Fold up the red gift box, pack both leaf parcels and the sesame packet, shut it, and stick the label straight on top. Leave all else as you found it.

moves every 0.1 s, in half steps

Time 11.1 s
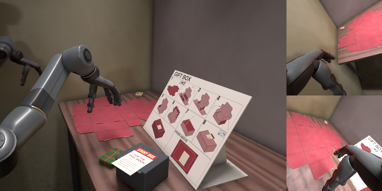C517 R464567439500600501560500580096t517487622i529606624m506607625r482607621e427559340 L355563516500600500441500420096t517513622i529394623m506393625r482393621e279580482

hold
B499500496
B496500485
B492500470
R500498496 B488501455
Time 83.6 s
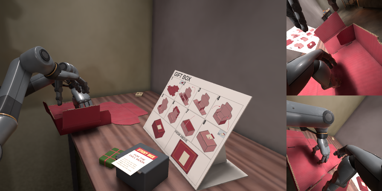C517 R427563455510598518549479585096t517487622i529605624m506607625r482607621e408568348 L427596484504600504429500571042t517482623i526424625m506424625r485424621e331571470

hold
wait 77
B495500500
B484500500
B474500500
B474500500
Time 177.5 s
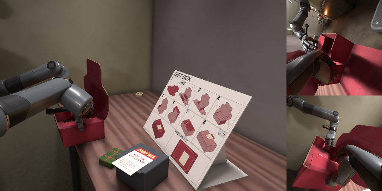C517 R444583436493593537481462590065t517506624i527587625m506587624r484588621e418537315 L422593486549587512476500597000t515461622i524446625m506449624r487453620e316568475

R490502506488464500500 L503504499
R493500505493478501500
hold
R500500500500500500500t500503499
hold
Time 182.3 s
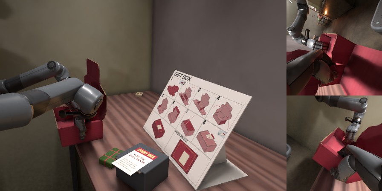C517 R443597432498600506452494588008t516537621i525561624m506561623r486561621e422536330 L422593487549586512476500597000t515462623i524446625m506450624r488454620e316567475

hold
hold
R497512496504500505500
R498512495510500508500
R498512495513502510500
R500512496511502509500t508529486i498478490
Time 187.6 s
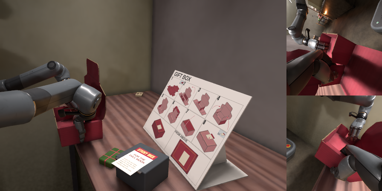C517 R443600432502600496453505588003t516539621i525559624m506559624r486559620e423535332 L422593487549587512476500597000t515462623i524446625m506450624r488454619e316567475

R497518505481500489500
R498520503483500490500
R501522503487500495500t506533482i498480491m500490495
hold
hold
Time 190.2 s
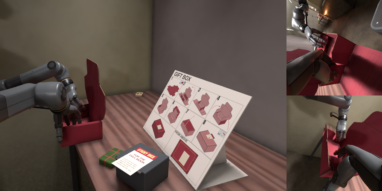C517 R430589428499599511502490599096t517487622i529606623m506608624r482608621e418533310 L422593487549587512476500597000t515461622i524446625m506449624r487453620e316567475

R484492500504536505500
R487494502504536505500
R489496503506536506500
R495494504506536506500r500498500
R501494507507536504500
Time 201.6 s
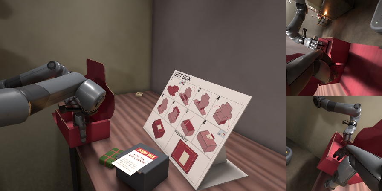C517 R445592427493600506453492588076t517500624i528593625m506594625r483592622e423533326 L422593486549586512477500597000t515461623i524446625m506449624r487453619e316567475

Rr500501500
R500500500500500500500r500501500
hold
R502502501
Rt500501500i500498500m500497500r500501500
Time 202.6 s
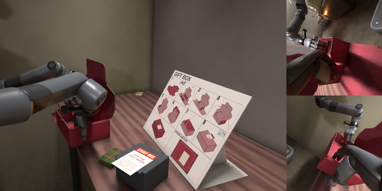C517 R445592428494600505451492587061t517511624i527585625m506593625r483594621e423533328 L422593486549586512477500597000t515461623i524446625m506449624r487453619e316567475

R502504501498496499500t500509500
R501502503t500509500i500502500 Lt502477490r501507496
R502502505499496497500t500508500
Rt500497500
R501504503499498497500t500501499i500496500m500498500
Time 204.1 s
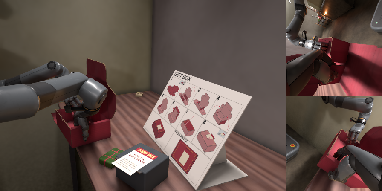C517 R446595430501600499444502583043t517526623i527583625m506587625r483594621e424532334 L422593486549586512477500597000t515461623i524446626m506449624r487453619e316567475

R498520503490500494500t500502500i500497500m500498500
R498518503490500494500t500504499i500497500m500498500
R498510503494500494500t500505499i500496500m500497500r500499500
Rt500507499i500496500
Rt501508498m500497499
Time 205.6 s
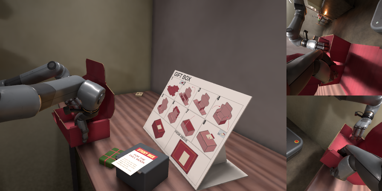C517 R446599429507599491444511582018t518539621i526570624m506576624r484589621e425533335 L422593487549586512476500597000t515461623i524445626m506449624r487454619e316568475

R502498501508500507500t501512496i500493499m500496500r500497500 Lr500505497
R503496499514500508500t501513495i500493498m500496499r500497500
R503496499516500509500i500493499r500497500
R502496501513500510500t500512495i500493498m500497499r500496500
R502496501513500510500t500512495i500493498m500497500r500496500
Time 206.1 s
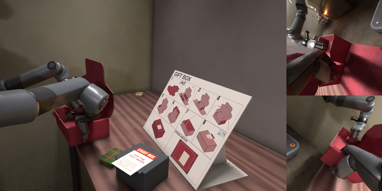C517 R447599429500600500444500583008t518544619i525565623m506571623r484585621e424535332 L422593487549586512476500597000t516461623i524445626m506449624r487454619e316568475

R501496503510500506500t500513495i500492498m500497500r500496500
Rt501514494i500491497m500497500r500496500
Rt501515494i499490497m500497500r500496499
R498498503502500501500t501515493i499488496r500495499 Li499517493m500506497r500503498
Rt502517493i499487496m500497499r500495499
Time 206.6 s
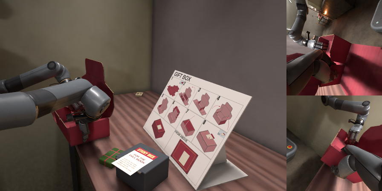C517 R447599428497600505444494583004t517546620i525566623m506567623r485578620e423536331 L422593487549586512476500597000t516461623i524445626m506450624r488454618e316568475

R500498504505498503500t502518492i499486496m500496499
R501498503508498507500i499485495r500496500
R501496503511500509500t502520491i499484495m500495499r500497500
R501496503512500507500t502520490i499483494m500494498r500496500
R499496502510500506500t503522489i499482494r500496500
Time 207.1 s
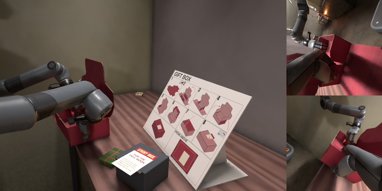C517 R447599428493599511445487582003t517546620i525566624m506567623r485573620e422538330 L422593487549586512476500597000t516461623i524445626m506450624r488454618e316568475

Rt503523488i499481493m500493497
Rt503524487r500497500
Rt504525486m500493497r500496500 Lt501476489r500502499
Rt504526486i499480492
R500500504495498497500t504526485m500492497r500496500
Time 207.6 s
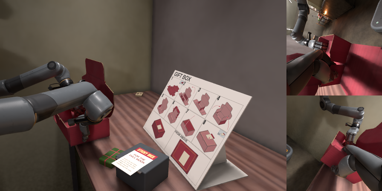C517 R447599428492599512445485582003t516546621i525565624m506566623r486568620e422538330 L422593487549586512476500597000t516461623i524445626m506450624r487454618e316568475

R496506507483498489500
R495510509477500483500t504528484i498479491r500496499
R495512509474500481500e511478525
R496514507480500487500e510482524
R498514503490500494500
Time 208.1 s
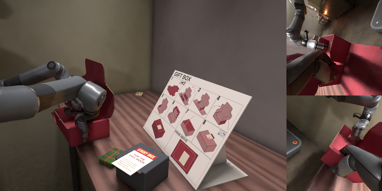C517 R446599429505600494444507583003t516545621i525564623m506565622r486566620e424533334 L422593487549586512476500597000t516461623i524445626m506450624r487454618e316567475

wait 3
R499516502t504524488i499484495m500495498r500498500
Rt503517492i499489497m500497499r500499500
R499518502t502512495i500491498m500498499
Rt501509496i500493498m500499500r500500501
Rt501508497i500494498m499500500
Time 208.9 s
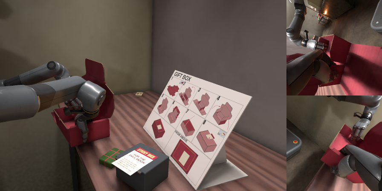C517 R446600429506600494444509583005t516543622i525563623m506565622r486566621e424532335 L422593487549586512476500597000t516461623i524445626m506450624r487454619e316567475

R500518500t501506498i500496499m500501500
Rt501506498i501498500r500498500
Ri501498500
Rt499506498m500502502 Li499518492m500506496r500501500
Rt500506498i501499500r500498499
R500512500499500502500i501499500
R503510499503500511500i501499500
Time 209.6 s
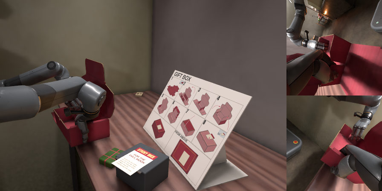C517 R446600429504600494444508583007t516542622i525563623m506567623r486564620e424533335 L422593487549586512476500597000t516461623i524445626m506449624r487453619e316567475

R504508497506500522500 Lr500503499
R505506498509500525500i501499500r500499500
R505504498509500525500t501505499i501498500
R505502498509500525500i501498500
R504500500507500524500i501497500m500499500r500499500
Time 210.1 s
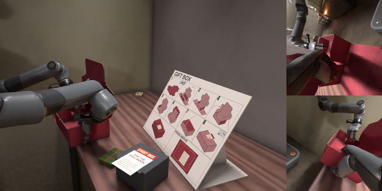C517 R447600429482598501445489582007t516542622i525565624m506567624r486565621e423536338 L422593487549586512476500597000t516461623i524445626m506449624r487454619e316567475

R502506501505502516500t501506498i500496499
R502510501i500496499
R500516500i500497499
R500520500i500497499
Ri500497499
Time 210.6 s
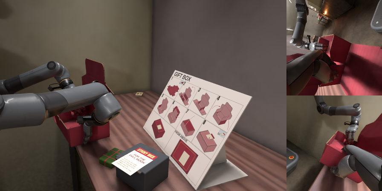C517 R447601429478597504445485582006t517542622i525564624m506566624r486564621e423538340 L422593487549586512476500597000t516461623i524445626m506449624r487454619e316567475

R501520498499500502500
Ri500498500
hold
Rt501509497i500496499
R502518501494502510500
R505516503492502518500
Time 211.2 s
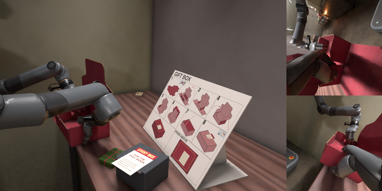C517 R447601429476597503445484582006t517542622i525563624m506566624r486564620e423538342 L422593487549586512476500597000t516461623i524445626m506449624r487454619e316567475

R507516504491502520500
R508516502490504522500
R508516502490504526500
R508516502490504526500
R504518500491506520500
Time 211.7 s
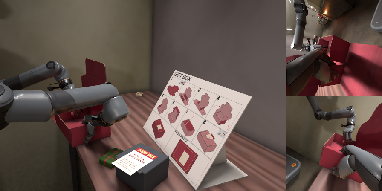C517 R447600430463593500447479582009t515538624i525561623m506566624r486564621e422537352 L422593487549586512476500597000t516461623i524445626m506449624r487454619e316567475

R503518499491506516500r500499500
hold
hold
R503522499
R504524497
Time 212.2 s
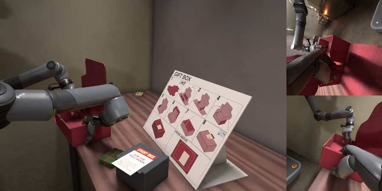C517 R447600430463593500448479583010t514537624i525561623m506566624r486564621e422537353 L422593487549586512476500597000t516461623i524445626m506449624r487454619e316567475

R502528497
R501530498
Lt500476489m500506497
R502530497
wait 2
R503522499492504510500t502507498
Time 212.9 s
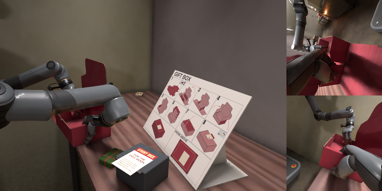C517 R447600430463593500447479582009t515537624i525561623m506566624r486564621e422537353 L422593487549586512476500597000t515461623i524445626m506449624r487454619e316567475

R503512499494502506500t499500500i500500501r500499500
R503504499497502505500t500499500i500501500m500501500r500501500
R502494501499502502500t500498500i500502500m500502500r500502500
R499484502497500489500t500498500i500503500m500503500r500503500e509484475
R497470505496496475500t500498500i500503500m500504500r500504500
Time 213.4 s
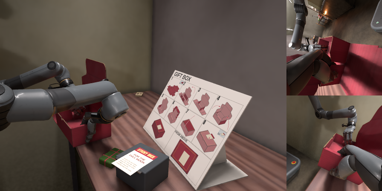C517 R448597431471596499445484582015t515534624i525563624m506568624r486566621e423536348 L422593487549586512476500597000t515461622i524445626m506449624r487454619e316567475

R495454504496494466500t501488499i501510500m500509500r499509500
R494440503499496465500t502481499i501516501m500514501r499513500
R493426501501504469500t502477499i502520501m500518501r498517500
R492426498505510475500t501479500i502521501m500519501r498518500
R490450497507522488500m500513500
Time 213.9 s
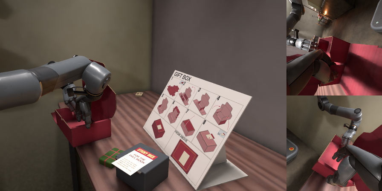C517 R447580431499600501446499584064t516509624i527588625m506590625r484587621e426527334 L422593487549586512476500597000t515461622i524445626m506449624r487454620e316567475

R490480497506532497500i501507500m500506500r499506500
R490496497506536501500i500499500m500500499r500501500e494488453
R490500497508538502500m500497500r500499500
R490502497508538502500m500496500
R490502497508538502500
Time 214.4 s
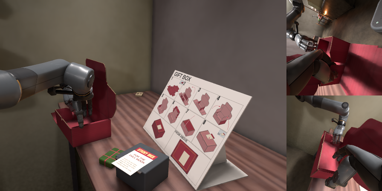C517 R445578431500600508478492597069t516504624i527589625m506591625r484590621e424524321 L422593487549586512476500597000t515461622i524445626m506449624r487453620e316568475

R490502497508538502500
R489502496508538502500
R489500496509538500500
R490500497509536500500
R490502497510536499500
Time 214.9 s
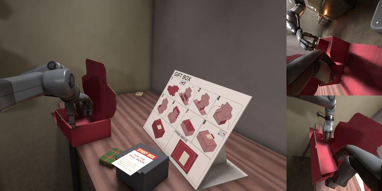C517 R442578430503599516512484598069t516504624i527589625m506590625r484590621e420525311 L422593487549586512476500597000t515461622i524445626m506449624r487453620e316568475

R490502497511538497500
R491500495512538495500
R491500495513536493500
R491500495514534492500
R492500493514534492500
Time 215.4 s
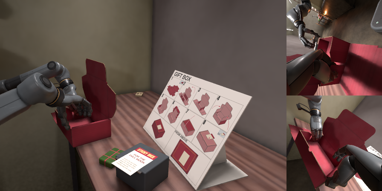C517 R439578429515596524542472586069t516504624i527589625m506590625r484590621e413538306 L422593487549586512476500597000t515461622i524445626m506449624r487453620e316568475

R492502493515534490500
R492502493515534490500
R492502493515536490500
R492506493515534490500
R497522498514530492500
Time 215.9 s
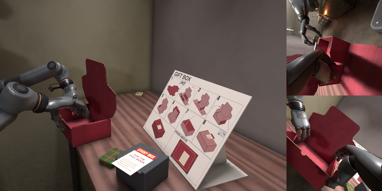C517 R437579427532590530564456563069t516504624i527589625m506590625r484590621e401556306 L422593487549586512476500597000t515461622i524445626m506449624r487453620e316568475

R500536500510524494500
R502528501505514496500
hold
hold
R500502500
R502502501
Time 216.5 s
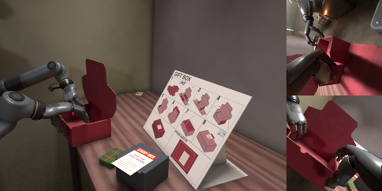C517 R437583427536588530568453556069t516504624i527589625m506590625r484589621e395563309 L422593487549586512476500597000t515461622i524445626m506449624r487453620e316568475

R510500508
R520500513499502502500
R522506514494502506500
R520514513491500511500
R513520510486500517500
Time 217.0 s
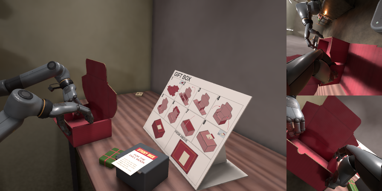C517 R441584429534590527570457557069t516504624i527589625m506590625r484589621e398563313 L422593487549586512476500597000t515461622i524445626m506449624r487453620e316568475

R509524505485500519500t501501500
R506526501488500514500
R504528500492500510500t501504500i500499500r500496500
Rt500508500i500497500m500496501r500495500
Rt500510500i500495500
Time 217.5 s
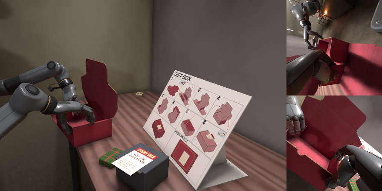C517 R442585430527594521573465560070t517504623i527588625m506592623r484587621e401561316 L422593486549586512477500597000t515461622i524445626m506449624r487453620e316567475

Rt500507501i500497500m500496502
Ri500498500m500495502r500498500
Rt500504500r500498500
Rt500503500i500501500
R504524500m500495502 Lt501482493i499514494m500504498
R503510499t500501500i500503500m500496502r500502500 Lt500494498i499505498m500501499r500501499
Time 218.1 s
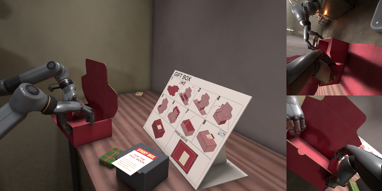C517 R442585430527594521573466559067t516505624i527586625m506592622r484583621e401561316 L422593486549586512477500597000t515461622i524445626m506449624r487453620e316568475

R500492496t500499500i500504500m500498502r500506500 L504500500499498502500t500501500i500499500m500499500r500499500
R497476496t500497500i500505500m500499502r499508500e516484500 L503480499496486507500t500501500i500499500m500499500r500498500
R497462498 L502456497496474511500t499502500i500498500m500498500r500498500
R497458498498498503500 L501442494496468511500t499502500i500498500m500498500r500498500
R496462500496496503500 L499442493493466512500t500506500i501493500m500492500r499492501
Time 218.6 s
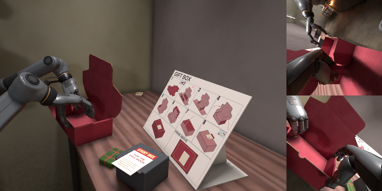C517 R441577429523595519573470561072t516503624i528591625m506592625r483591621e405558316 L422584486539590517458501591004t515465623i524442626m506446624r487449620e317567475

R501476507495494504500 L498448495493466512500t501513500i501489499m500487500r499484501
R505488516494492506500 L497452496494466510500t501518500i501486499m500483500r498480500
R506496517493490505500 L492466498492466507500t501519500i502484499m500481500r498482500
R505500516493488505500 L486478501487466502500t501518501i502483500m500482501r499484500
R505504516493488508500 L477490504486466497500t501515500i501484500m500483500r498483500
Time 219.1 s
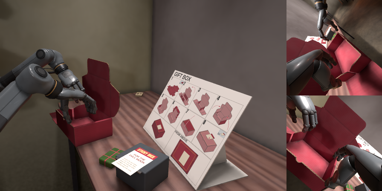C517 R442575433517597515569478569072t516503624i528591625m506592625r483591621e409555320 L419575485527594519431505572051t517488624i527420625m506421625r485424621e317568474

R505504516493490508500 L472498505487468495500t500508500r499486500
R505504516493490505500 L472502505487468495500t500503500e468528466
R506504517493490505500 L472504505485468494500
R506502517493490508500 L471504507485468494500
R505504516493488508500 L471504507488468493500
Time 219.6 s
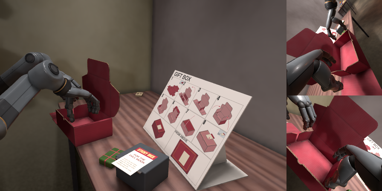C517 R444576438509599509563487577072t516503624i528591625m506592625r483591621e413552325 L411575487528595515413518546065t517494624i527413625m506412624r484413621e308575466

R506504517493488505500 L472504505488468493500
R506502517493490505500 L470506504485468494500
R505504516494490506500 L472504505485468494500
R505506516494490506500 L471504507487468495500
R506510517492490507500 L472504505488468493500e467514465
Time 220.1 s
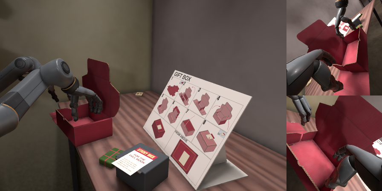C517 R445577442504600504556495583072t516503624i528591625m506592625r483591621e416549331 L404576488529595511405527518065t517494624i527413625m506412624r484413621e300581455

R505516516492490507500 L470504504486468492500e458510477
R503526511495492504500 L469506506485468494500e455506482
R503536506499494502500 L468508508488468493500e454504479
R503540504 L465514510490468490500e452504462
R500540500500500500500 L459522516493470484500e440502455
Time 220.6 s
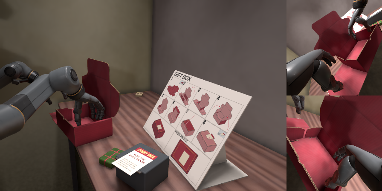C517 R446586445500600500550500586072t516503624i528591625m506592625r483591621e417549335 L395579490535593509409536482065t517494624i527413625m506412624r484413621e288583447

R498540499 L451536526498474478500e421496449
R500542500 L444552535506480473500e406486450
R500542500 L440558538509482471500e406478450
R500538500 L444556535510482474500e429478451
R500522500 L468534521507488483500e466488467
